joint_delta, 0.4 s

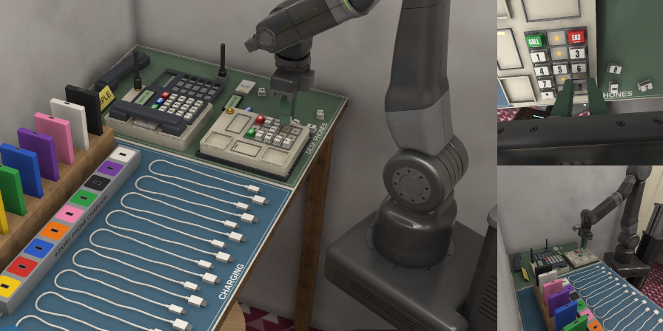R joints -9 18 111 0 51 -13, 398 -12 66, 0 0 -100, 38 -93 0, 18. Torso joints 373. Base. Camera -466 1027 1013, 53 -57 -63, -71 -70 3

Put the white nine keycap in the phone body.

R500511506500484497497 B500500500
